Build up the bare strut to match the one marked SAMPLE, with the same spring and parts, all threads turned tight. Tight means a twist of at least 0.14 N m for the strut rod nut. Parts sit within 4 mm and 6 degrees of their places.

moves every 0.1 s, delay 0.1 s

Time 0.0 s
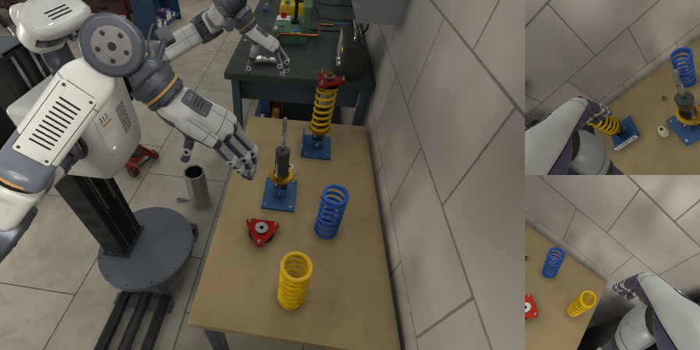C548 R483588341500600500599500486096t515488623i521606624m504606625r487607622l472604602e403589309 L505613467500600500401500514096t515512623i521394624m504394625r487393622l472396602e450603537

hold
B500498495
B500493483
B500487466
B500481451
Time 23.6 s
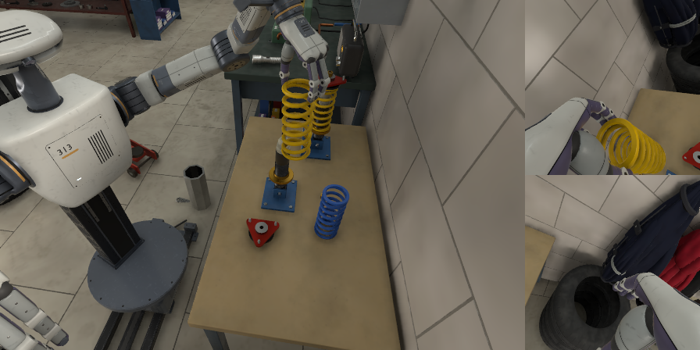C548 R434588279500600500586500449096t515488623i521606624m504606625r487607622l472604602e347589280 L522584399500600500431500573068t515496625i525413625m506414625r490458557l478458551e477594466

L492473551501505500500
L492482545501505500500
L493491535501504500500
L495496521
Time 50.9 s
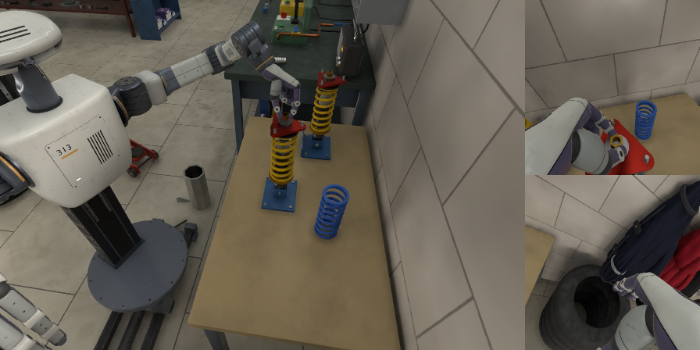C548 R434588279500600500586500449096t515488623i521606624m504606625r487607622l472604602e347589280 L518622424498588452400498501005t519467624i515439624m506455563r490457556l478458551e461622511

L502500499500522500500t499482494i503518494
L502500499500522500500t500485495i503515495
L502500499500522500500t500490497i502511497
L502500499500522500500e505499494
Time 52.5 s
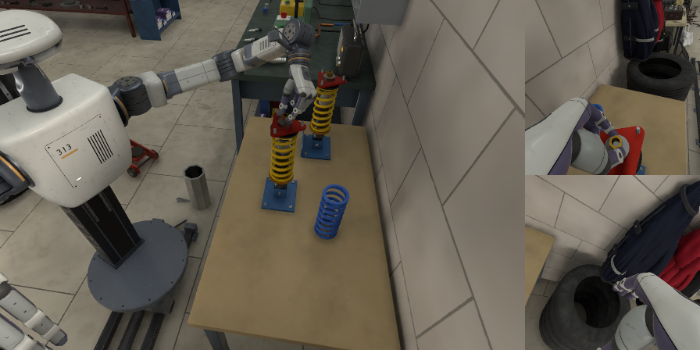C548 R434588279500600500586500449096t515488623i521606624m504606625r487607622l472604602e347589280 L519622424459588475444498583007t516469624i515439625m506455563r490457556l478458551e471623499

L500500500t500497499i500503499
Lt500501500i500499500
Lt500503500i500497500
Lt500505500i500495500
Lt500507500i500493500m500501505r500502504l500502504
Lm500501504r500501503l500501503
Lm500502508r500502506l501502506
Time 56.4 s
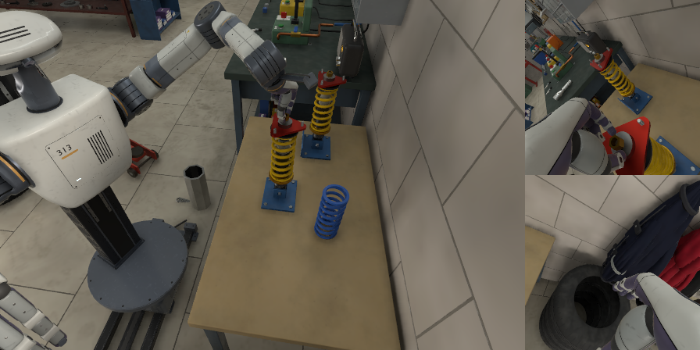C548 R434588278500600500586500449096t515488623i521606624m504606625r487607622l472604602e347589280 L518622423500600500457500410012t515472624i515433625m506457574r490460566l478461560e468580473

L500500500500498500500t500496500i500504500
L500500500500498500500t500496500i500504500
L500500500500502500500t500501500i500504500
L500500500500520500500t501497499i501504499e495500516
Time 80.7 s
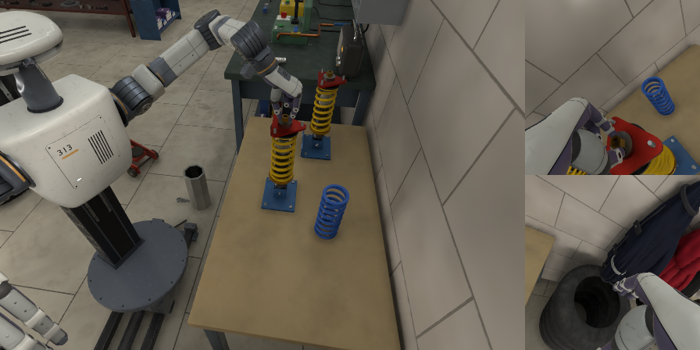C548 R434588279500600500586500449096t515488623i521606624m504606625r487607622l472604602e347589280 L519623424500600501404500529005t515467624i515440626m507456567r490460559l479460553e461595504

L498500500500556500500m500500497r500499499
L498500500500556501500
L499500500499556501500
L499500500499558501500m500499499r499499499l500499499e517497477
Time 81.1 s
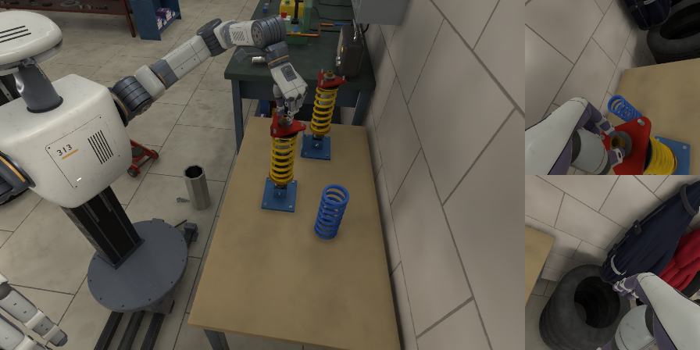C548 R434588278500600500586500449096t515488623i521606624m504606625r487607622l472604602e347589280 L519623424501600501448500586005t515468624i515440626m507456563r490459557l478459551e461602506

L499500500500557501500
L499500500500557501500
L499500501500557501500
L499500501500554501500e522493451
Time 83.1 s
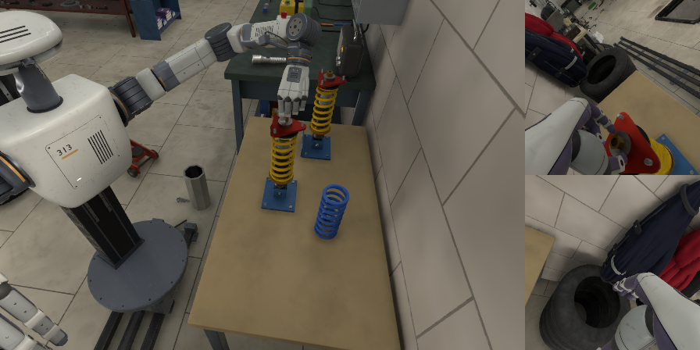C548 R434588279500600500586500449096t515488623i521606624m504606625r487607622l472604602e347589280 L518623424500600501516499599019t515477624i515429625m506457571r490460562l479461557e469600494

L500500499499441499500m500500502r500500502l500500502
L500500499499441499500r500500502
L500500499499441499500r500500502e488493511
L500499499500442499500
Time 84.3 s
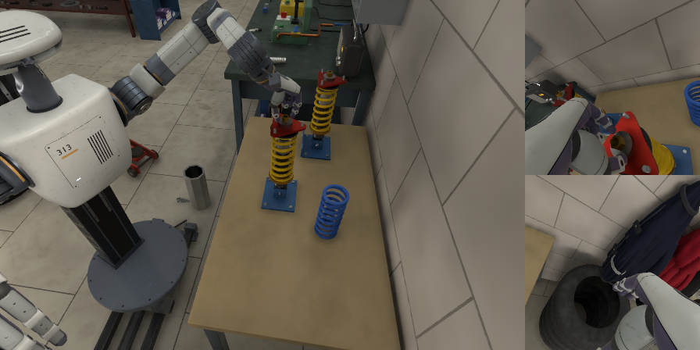C548 R434588279500600500586500449096t515488623i521606624m504606625r487607622l472604602e347589280 L518623424501600499416500446019t515477624i515429625m506457574r490460566l478461560e463583489

L499501499501483501500
hold
hold
L500500500
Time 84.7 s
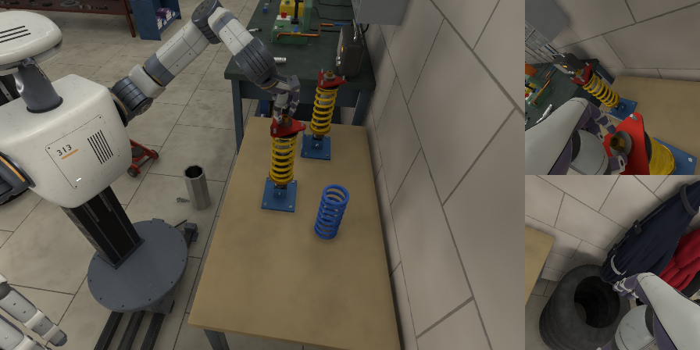C548 R434588279500600500586500449096t515488623i521606624m504606625r487607622l472604602e347589280 L518623424500600500431500427019t515477624i515429625m506457574r490460566l478461560e465579480

L500500500500500500500t500496500i500505500
L500500500500499500500
Lt500496500i500505500
L500500500500499500500t500496500i500505500
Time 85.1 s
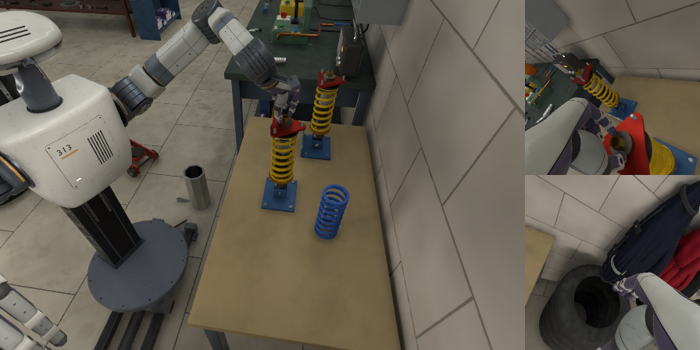C548 R434588278500600500586500449096t515488623i521606624m504606625r487607622l472604602e347589280 L518623424500600500432500427013t515473624i515433625m506457574r490460566l478461560e465579480

L500500500500499500500i500505500
L500500500500498500500t500496500i500506500
Lt500496500i500501500
Lt500496500
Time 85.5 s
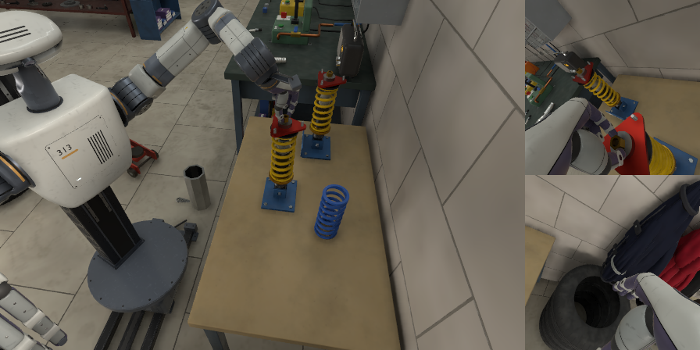C548 R434588279500600500586500449096t515488623i521606624m504606625r487607622l472604602e347589280 L518623424500600500433500426007t515470624i515438626m506457574r490460566l478461560e465579480

L500500500500511500500t500496499i501508498
L500500500500532500500t501489496i503517495m500500497r500500498l501499498e493508528
L500500501500550500500t502481493i504524491r500500497
L499500501500558500500t502479492i504524490m500500497r500500497l501500497
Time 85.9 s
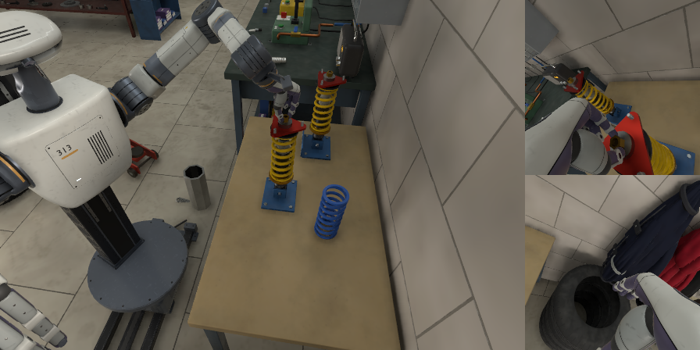C548 R434588278500600500586500449096t515488623i521606624m504606625r487607622l472604602e347589280 L518623424500600500417500444005t515468624i516439626m506457572r490460565l479461559e464580484

L499500500500559500500m500500497r500500497l500500497e490533547
L499500499500559500500m500500497r500500497
L499499499499560500500t501480493m500500497r500500497l500500498
L499500500499560500500m500500497r500499497l501499498e495530524
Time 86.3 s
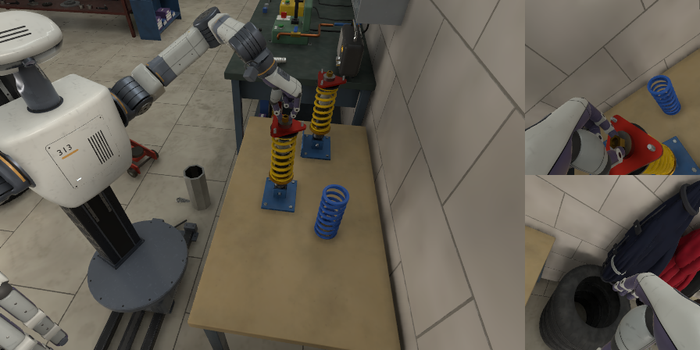C548 R434588279500600500586500449096t515488623i521606624m504606625r487607622l472604602e347589280 L519623424500600501402500518004t516467624i515439626m506456569r490460561l479460555e461591501

L499500500499560500500
L499500500500560500500m500500497r500499497l500499498
L499500500499560501500
L499499500499560501500e514501484
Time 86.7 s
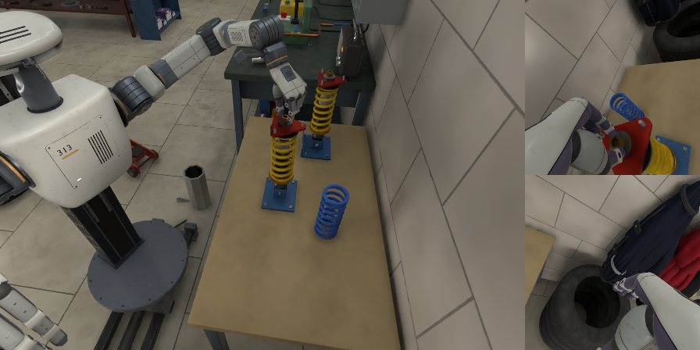C548 R434588278500600500586500449096t515488623i521606624m504606625r487607622l472604602e347589280 L519623424501600501443499582005t515467624i516439626m507456565r490459558l479459553e460601507

L499499500499560501500m500499498r500499499l500499499
L499499500500560500500
L499500500500560500500
L499499500500560501500e525492448
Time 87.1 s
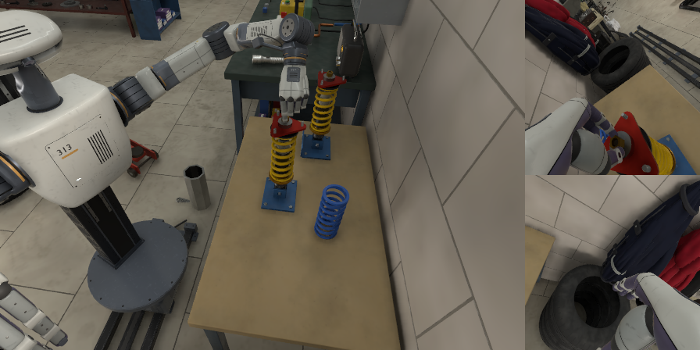C548 R434588278500600500586500449096t515488623i521606624m504606625r487607622l472604602e347589280 L519623423501600500518500598005t515467624i516439626m507455563r490458556l478458551e467601498

L499499500500548501500
L499499500500527500500
hold
hold
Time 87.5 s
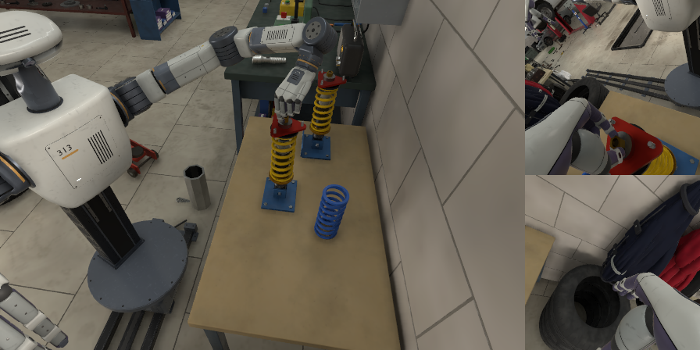C548 R434588278500600500586500449096t515488623i521606624m504606625r487607622l472604602e347589280 L518623423500600499566500575005t515468624i516440625m507455563r490458556l478458551e474599483

hold
L500499500501499500500t502484495i503517494
L500499501501498500500t501495498i501506498
L499499501t500501500i500499500
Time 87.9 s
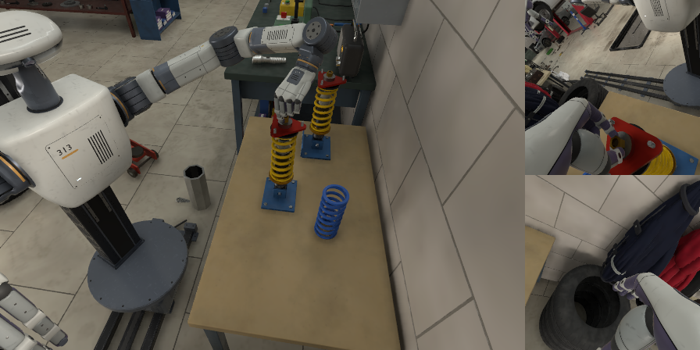C548 R434588278500600500586500449096t515488623i521606624m504606625r487607622l472604602e347589280 L519623423500600500566500575006t515468624i516440626m507455563r490458556l478458551e475599483

L499499501500498500500t500503500i499497500
Lt500505500i499496500
L500500500500495500500t500509500i499491499m500502503r500501502l500502503
L500500500500478500500t500506500i500493499m500501507r500502506l500501503
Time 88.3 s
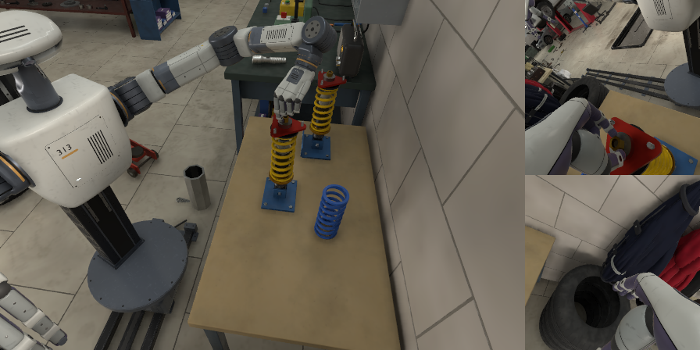C548 R434588279500600500586500449096t515488623i521606624m504606625r487607622l472604602e347589280 L518623424500600500564500577012t515473624i515435626m507455563r490458556l478458552e474599483

L500500500500458500500i500496500m500499506r500500505l501502505e482503539
L500500501499445500500m500500506r500500503l500500503
L499500501499441500500m500500502r500500502l500500503
L499500500499440499500m500500502r500500502l500500502e476506539
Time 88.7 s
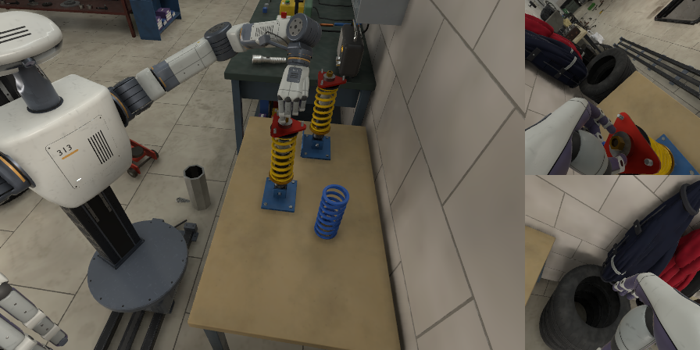C548 R434588279500600500586500449096t515488623i521606624m504606625r487607622l472604602e347589280 L518623424500600501516499599020t515477624i515429625m507456571r490459562l478460557e469600494

L500500499500441499500t500499500m500500502
L500500499499441499500r500500502
L500499500499442499500m500500502l501500501e488493511
L500499500499442500500
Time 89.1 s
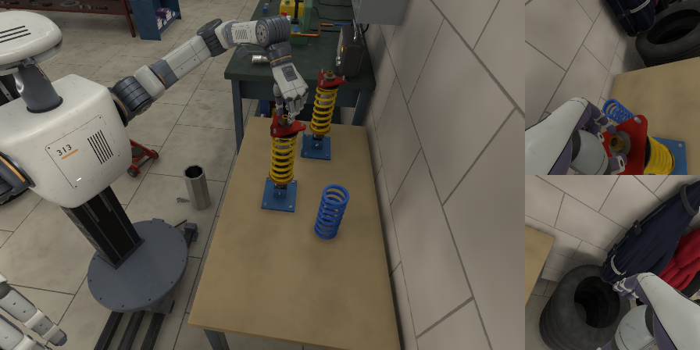C548 R434588278500600500586500449096t515488623i521606624m504606625r487607622l472604602e347589280 L518623424500600501442499581019t515477624i515429626m507457573r490459565l478460558e461601506

L500499499500441500500r500501501l500501501
L500500499500440500500
L500500499500441500500
L500500499501441500500
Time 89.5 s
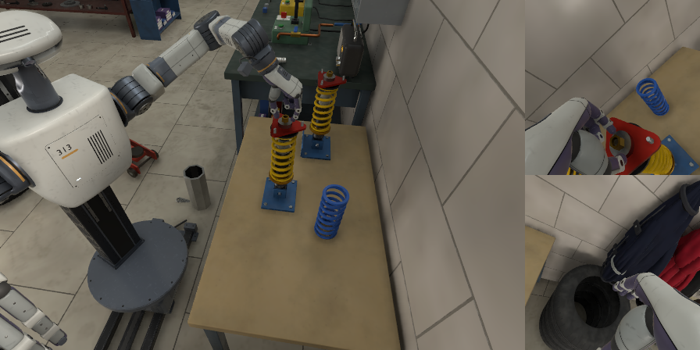C548 R434588278500600500586500449096t515488623i521606624m504606625r487607622l472604602e347589280 L518623424500600499402500518019t515477624i515429625m507457574r490460566l478461560e460595504

L500501500501441500500
L501501500501441500500e510469450
L500501499501445500500e507472451
L500500499501463501500
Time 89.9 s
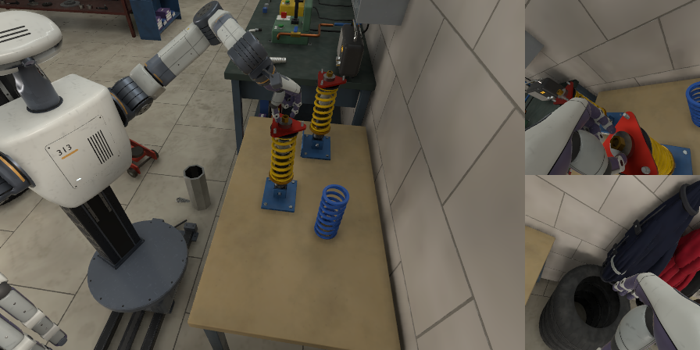C548 R434588278500600500586500449096t515488623i521606624m504606625r487607622l472604602e347589280 L519623424501600499417500444019t515477624i515429625m507457574r490460566l478461560e464584489

L499500500501483501500
hold
hold
hold
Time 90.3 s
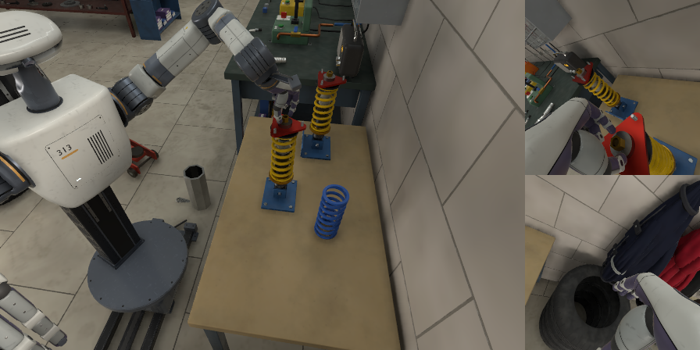C548 R434588279500600500586500449096t515488623i521606624m504606625r487607622l472604602e347589280 L518623424500600500432500426019t515477624i515429625m507456574r490460566l478461560e465579480

L500500499500499500500t500496500i500506500
hold
L500500500500498500500i500506500
L500500500500498500500t500497501i500506500
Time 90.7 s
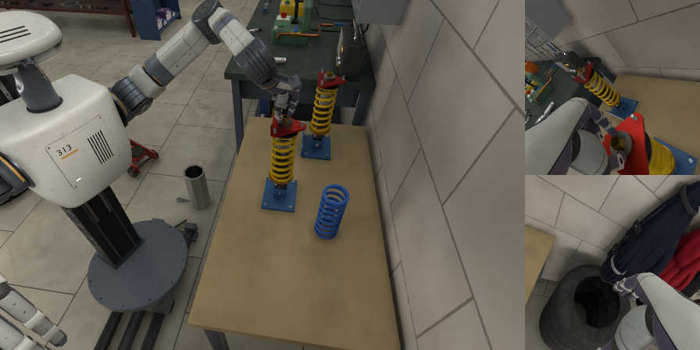C548 R434588278500600500586500449096t515488623i521606624m504606625r487607622l472604602e347589280 L518623424500600500433500426013t515473624i515434626m507456574r490460566l478461560e465579480

L500500500500498500500t500497500i500506500
L500500500500498500500t500496500i501506500
Lt500495500i500501500
L499500500500502500500i500500499
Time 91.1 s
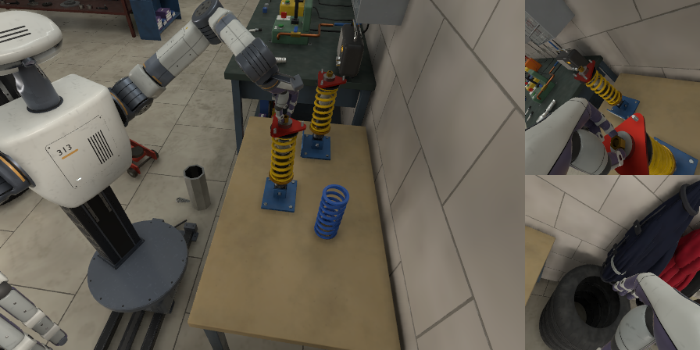C548 R434588279500600500586500449096t515488623i521606624m504606625r487607622l472604602e347589280 L518623424500600500435500424008t515470624i515438626m507456574r490460566l478461560e466579479

L500500500500521500500t500496499i501509498
L500500500500542500500t501488496i503519494m500500497r500499498l501499498e492513537
L500500501500556500500t502481493i505527490r500500497
L499500500500560500500t502479492i505526489m500500497r500500497l501499497
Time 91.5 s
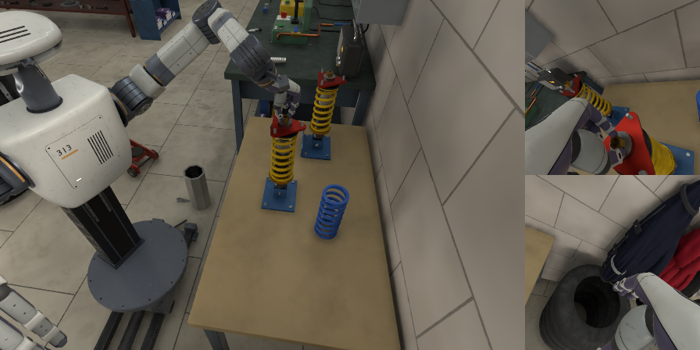C548 R434588278500600500586500449096t515488623i521606624m504606625r487607622l472604602e347589280 L518623424500600500414500450005t515468624i515439626m507456572r490459565l479461558e464581486

L499500499500561500500m500500497r500500497e490534545
L499500499500561500500m500500497r500500497l500500498
L499499500499561500500m500500497r500500497l500500498
L499500500499560500500m500500497r500500497l500500498
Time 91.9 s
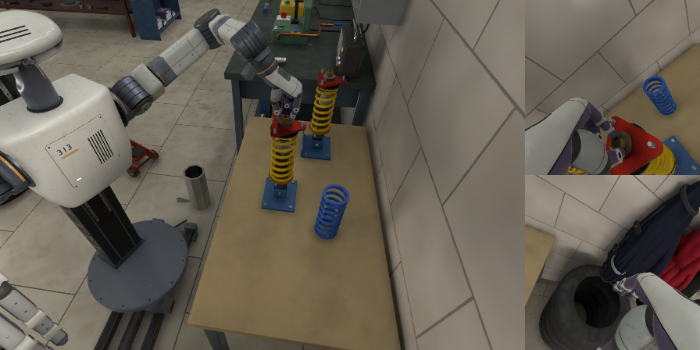C548 R434588279500600500586500449096t515488623i521606624m504606625r487607622l472604602e347589280 L519623424500600501404500526005t515468624i515440626m507456569r491460561l479460555e461593502

L499500500499560500500e500519510
L499500500500561500500m500500497r499499498l500499498
L499499500500561501500
L499499500500561501500m500500497r500499498l500499498
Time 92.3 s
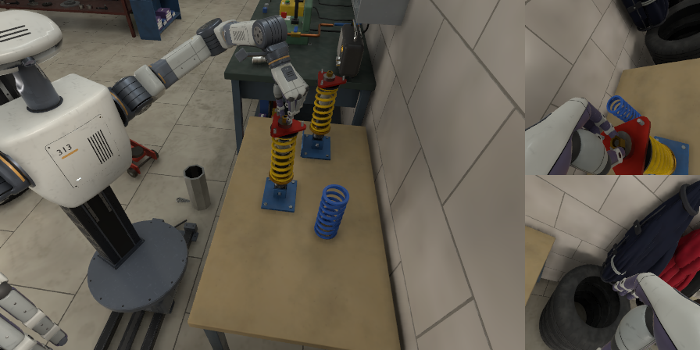C548 R434588278500600500586500449096t515488623i521606624m504606625r487607622l472604602e347589280 L519623424501600501450499587005t515468624i515440626m507456565r490459558l479459553e461601507

L499499500499561501500e521496469
L499499501499560501500
L499499501500561501500m500499499r499499499
L499499500500557501500e523492449
